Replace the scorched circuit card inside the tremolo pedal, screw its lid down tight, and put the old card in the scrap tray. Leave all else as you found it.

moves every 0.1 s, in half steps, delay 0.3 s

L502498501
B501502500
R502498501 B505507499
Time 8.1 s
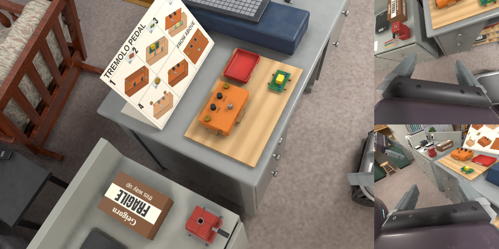C562 R612714409421529446446508584094e670630432 L563713316436573523567539563094e640617324

B509515498
B514522497
B518529497
B522535496
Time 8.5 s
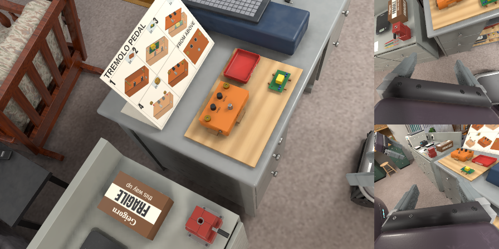C562 R611714409421529446446508584094e669630432 L562712315436573523567540563094e639617323

B526540495
B529546494
L496502499 B531550494
B534553494
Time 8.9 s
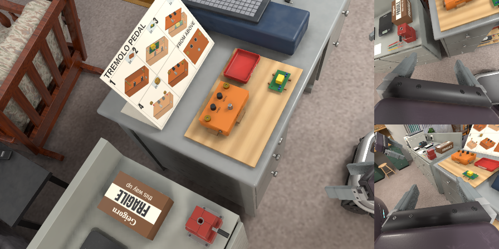C562 R597714400420529447447508584094e658630424 L548713307436573524568539562094e626617316

B536556494
B537558493
B538559493
B537558493
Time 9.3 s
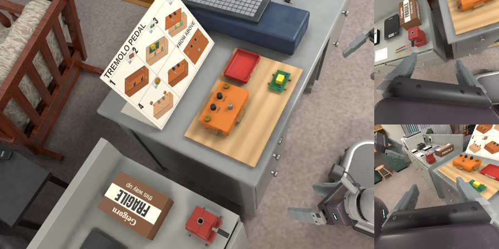C562 R576714387419529448448508585094e638630410 L524713295437573525569539561094e604617303

B536557493
B535555493
B533552494
B531549494
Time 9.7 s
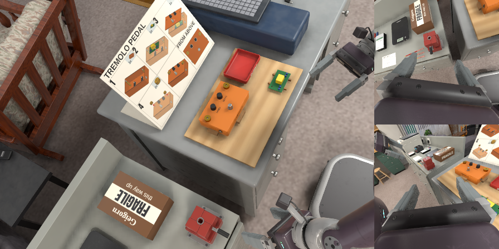C562 R550714373418529450450508586094e613630395 L497713282437573526570539559094e577617288

B528544495
B525539495
B520532496
B516526497
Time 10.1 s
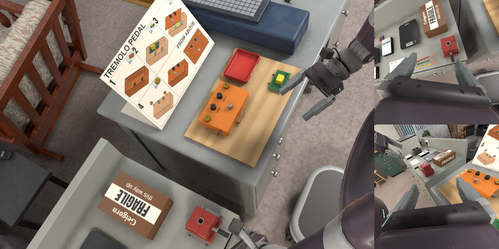C562 R528714361417529452452508587094e591630381 L473713271438573527572539558094e552617275

B512519498
B508511499
B503505499
hold
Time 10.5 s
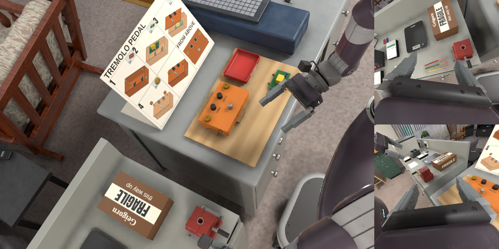C562 R515714354417529453453508588094e576630373 L458713265438573528572539557094e537617267

hold
hold
hold
hold
